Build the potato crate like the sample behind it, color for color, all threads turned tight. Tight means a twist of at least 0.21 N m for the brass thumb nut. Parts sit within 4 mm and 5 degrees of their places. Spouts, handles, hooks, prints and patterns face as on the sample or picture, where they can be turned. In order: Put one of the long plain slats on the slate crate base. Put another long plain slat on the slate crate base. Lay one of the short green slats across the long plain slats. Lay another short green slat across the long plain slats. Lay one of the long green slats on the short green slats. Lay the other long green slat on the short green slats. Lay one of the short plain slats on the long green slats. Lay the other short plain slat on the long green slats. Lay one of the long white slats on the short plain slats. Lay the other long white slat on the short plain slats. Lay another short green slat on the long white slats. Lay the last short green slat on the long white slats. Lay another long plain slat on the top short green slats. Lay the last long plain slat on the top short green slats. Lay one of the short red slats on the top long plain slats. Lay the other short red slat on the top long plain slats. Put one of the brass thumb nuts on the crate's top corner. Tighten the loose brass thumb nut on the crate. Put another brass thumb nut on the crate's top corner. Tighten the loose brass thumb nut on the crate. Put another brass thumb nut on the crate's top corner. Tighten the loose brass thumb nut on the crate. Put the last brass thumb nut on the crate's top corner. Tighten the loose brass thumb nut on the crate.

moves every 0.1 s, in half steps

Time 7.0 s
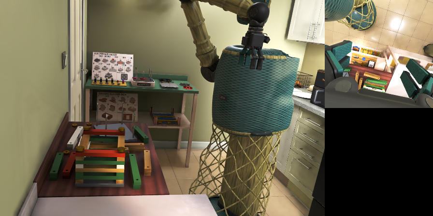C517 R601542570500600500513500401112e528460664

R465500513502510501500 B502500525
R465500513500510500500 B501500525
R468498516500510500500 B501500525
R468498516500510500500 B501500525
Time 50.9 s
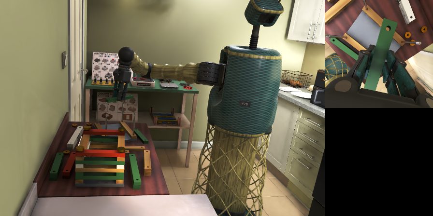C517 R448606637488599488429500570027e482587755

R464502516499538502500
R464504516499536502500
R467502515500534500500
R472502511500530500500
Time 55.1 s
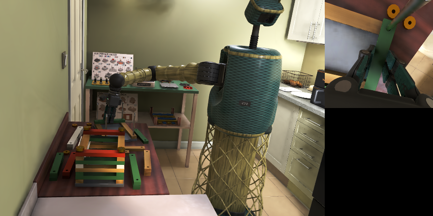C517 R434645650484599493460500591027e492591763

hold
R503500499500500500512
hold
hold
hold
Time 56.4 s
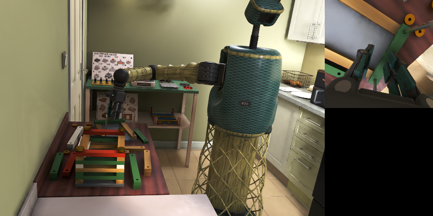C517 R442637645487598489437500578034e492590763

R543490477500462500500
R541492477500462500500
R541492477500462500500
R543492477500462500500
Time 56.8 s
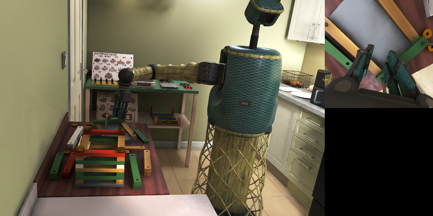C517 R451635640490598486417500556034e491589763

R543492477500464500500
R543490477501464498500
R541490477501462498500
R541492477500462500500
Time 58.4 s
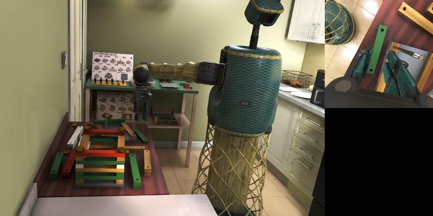C517 R482629622507599484408500460034e478585751

R505498498500498500500
hold
hold
hold
R501500498
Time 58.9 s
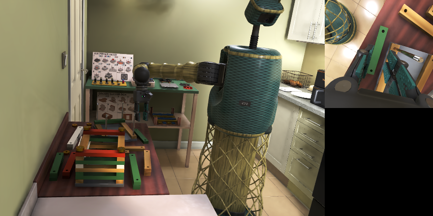C517 R483629622507599484409500459034e478585751

hold
R502502501500500500503
R503512499
R503528497
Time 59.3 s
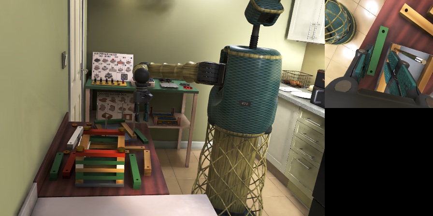C517 R483631622507599484409500459037e478585751

R504550495
R506568496500502500500
R505570498
R503564497
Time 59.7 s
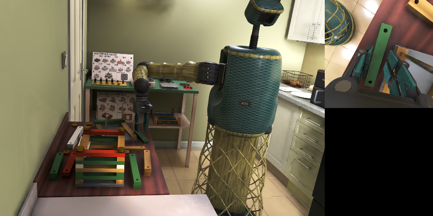C517 R484645621507599485408500460037e477584750

R503548499
R502532501
R500520500
R500512500
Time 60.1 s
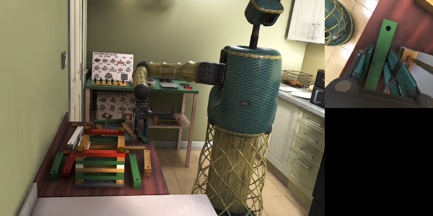C517 R484652621507599484408500460037e476584750

hold
hold
R503498499500500500464
hold
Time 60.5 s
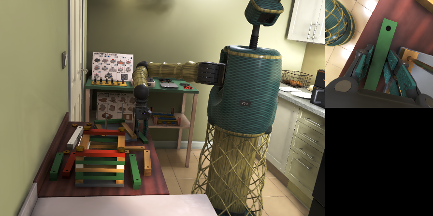C517 R484653621507599484408500460029e476584749

hold
R500500500
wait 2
R500486500
R500468500
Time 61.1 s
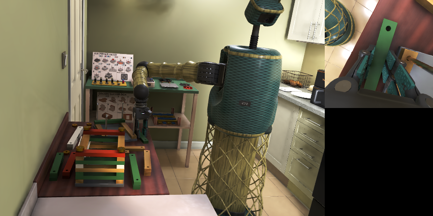C517 R484652621507599484408500460027e477584750

R502444501
R503424499500502500500
R501406498500504500500
R499396497500506500500
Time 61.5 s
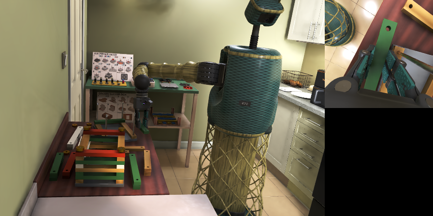C517 R484636621507598484408500461027e477585750

R495392496500510500500
R491394495502516501500
R486402493503524499500e476488474
R481416489501532498500
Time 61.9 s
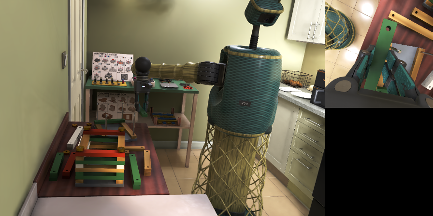C517 R481613620505598483404500473027e474584746

R479446488500536500500
R477472487500538500500
R477492487500538500500
R477502487500538500500
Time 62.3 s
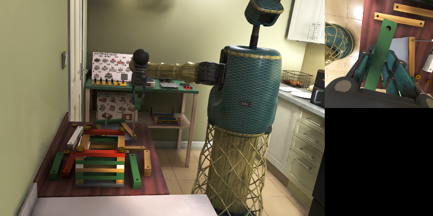C517 R476605617500598483400500501027e470583742

R477506487500538500500
R475506486499538502500
R475504486499536502500
R475502486500536500500
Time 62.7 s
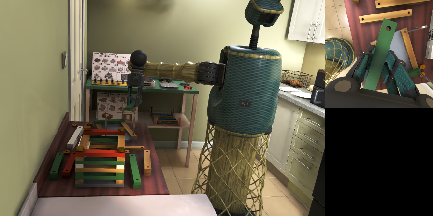C517 R470606614495598483404500529027e469581740

R477502487500538500500
R475500486500538500500
R475500486500538500500
R475500486499538502500
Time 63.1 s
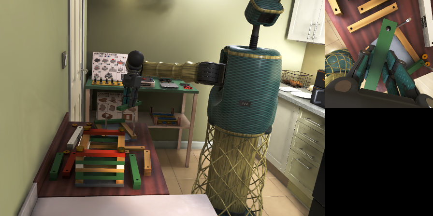C517 R465607612491599486417501556027e466580736

R475498486499536502500
R475498486500536500500
R475498486502538501500e485482482
R475498486502538501500e485484477
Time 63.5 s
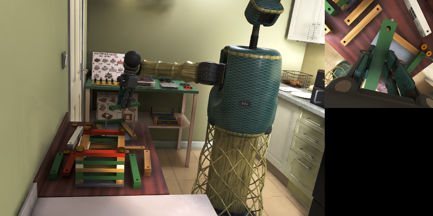C517 R459607609487599489436500577027e463577732

R479500488500534500500
R481500489499530502500
R486498491499522502500
R491498495500514500500
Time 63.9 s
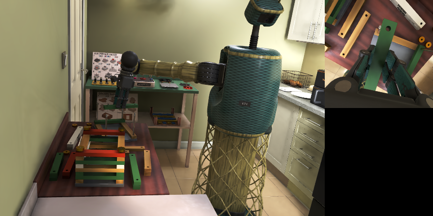C517 R454607606484598492455500589027e461576728

R494498498500508500500
R498498499500506500500
R501498498
hold
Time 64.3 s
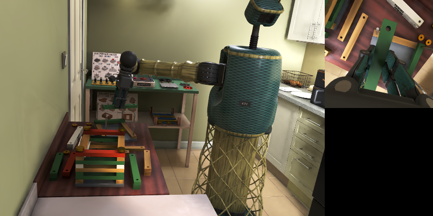C517 R453607606484599493460500592027e460576727

hold
hold
hold
R506504489
R510508480
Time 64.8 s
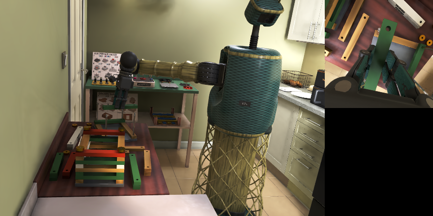C517 R454608604484599493460500591027e460576727

R510516478
R509520482
R507522492
R503520499
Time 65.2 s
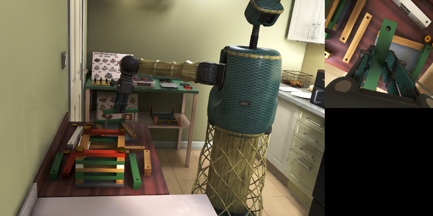C517 R455612601484599493460500591027e458575724

R502516501
R502512501
hold
hold
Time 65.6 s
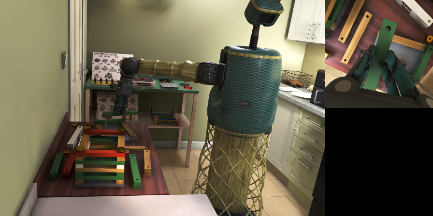C517 R455615602484599493459500591027e458575724

hold
hold
R501502496504500500500
R500506494510500497500
R500518494
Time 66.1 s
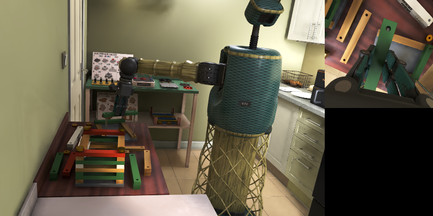C517 R455616601486599498459496591027e457574722

R501530498
R501542503495500502500
R503548503490500503500
R501558503
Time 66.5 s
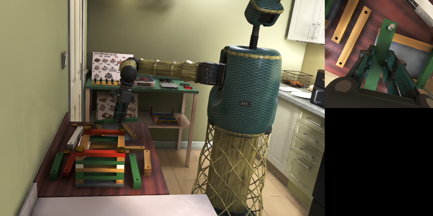C517 R455626601484599494459499591027e458575724

R501568503e504490512
R502570501e500488504
R503562499e499500502
R501546498
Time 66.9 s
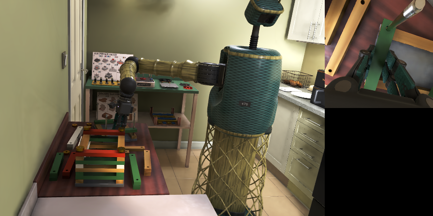C517 R455641601484599494459500591027e459574725

R502530501
R502518501
R502510501
hold
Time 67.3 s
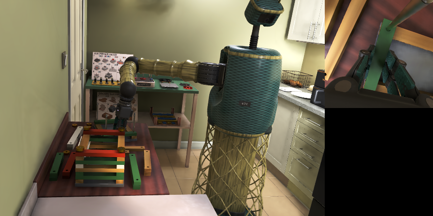C517 R455645602484599494459500591027e458574725

hold
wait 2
R503500499500500500515
hold
hold
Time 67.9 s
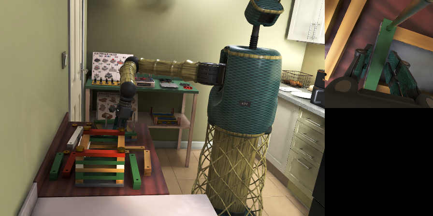C517 R455645601484599493459500591043e458574725

R500498500
R500496500
R502486501
R503470499
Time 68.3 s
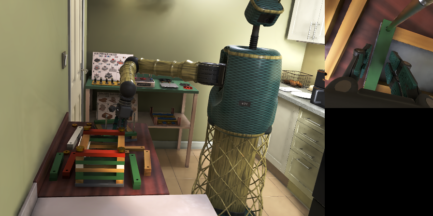C517 R455643601484599493459500591043e459574725

R504448495500498500500
R506432489500494500500
R510420474500488500500
R516418457502480501500
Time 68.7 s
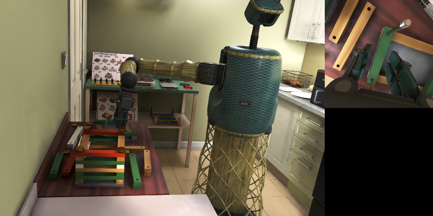C517 R456629599485599492455500589043e458575723

R526430437502472501500
R531444424502466501500
R531460418501464503500
R532474420501464503500
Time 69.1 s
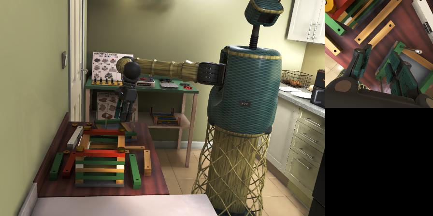C517 R462617583486598490435499576043e451571707

R532480420502464501500
R532480420500464500500
R532482420499464502500
R532482420499464502500
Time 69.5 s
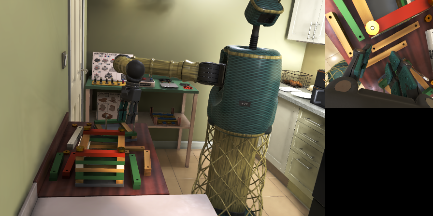C517 R468613565488599487416497555043e446567689

R532480420499464502500
R531480422499464502500
R532480420499464502500e494488419
R532480420499464502500e499490418
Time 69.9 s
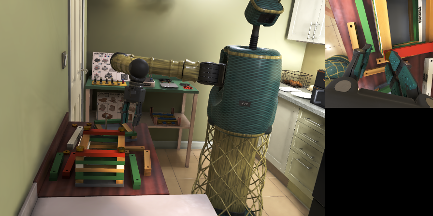C517 R474608547491598485405496530043e444563671

R534484421499464502500
R532482420499464502500
R531492422499464502500
R531506424499464502500
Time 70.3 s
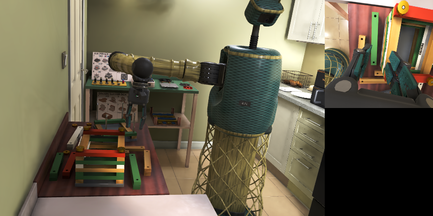C517 R480605532494598483400495506043e445559652

R527534433499468502500
R522558446497476501500
R514566467497486501500
R507562488498494499500
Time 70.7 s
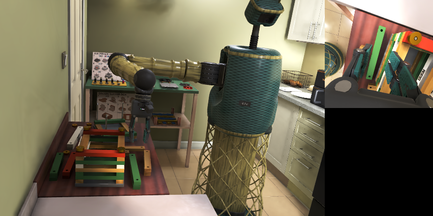C517 R485616518497598482402494484043e446560641

R503548497498498499500
R500532500
R502518501
R501512503
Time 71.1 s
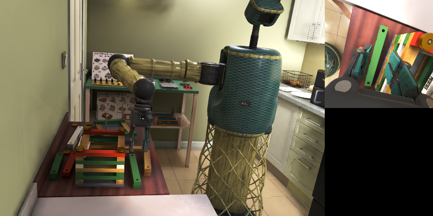C517 R485624517497598482402494483043e446562640

hold
R502500501
hold
hold
R501512498e501508498
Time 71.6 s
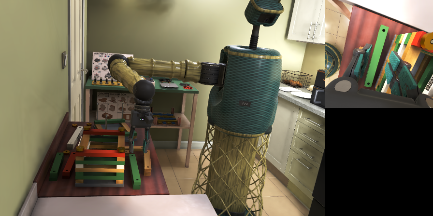C517 R485625517497598482402494483043e446562641

R500528496e500516494
R500552494
R499568491500498500500
R498574493
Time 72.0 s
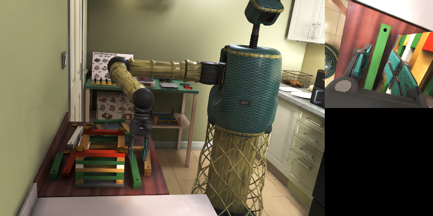C517 R485635516498598482402494482043e446566639

R497564497
R498546499
R500530500
R502518501
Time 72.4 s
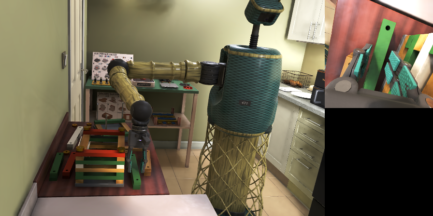C517 R484647515498598482402494482043e447568637

R502512501
hold
R500500500
R500498500500500500460
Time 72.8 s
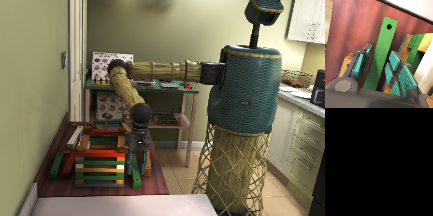C517 R484648515498598482402494482043e447569637

R502498501500500500460
R502498501500500500462
hold
hold
hold
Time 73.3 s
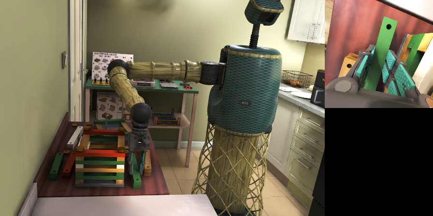C517 R484648515498598482402494482028e447569637

R503484499
R502468501
R499444502
R499424502
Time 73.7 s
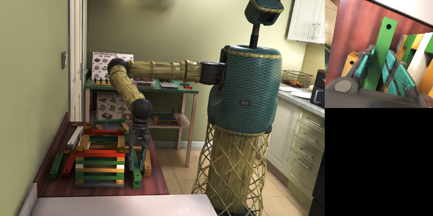C517 R484642515498598482402494482028e446567638

R498404506
R496396509
R492392516e497476520
R486396525502498501500e496480528
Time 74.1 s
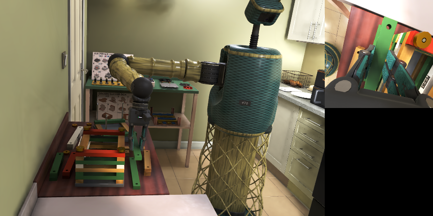C517 R483620517498598481402494482028e446561642

R476408542502496501500e493482547
R466422558502496501500e491492559
R455452575500494500500
R446486589500494500500
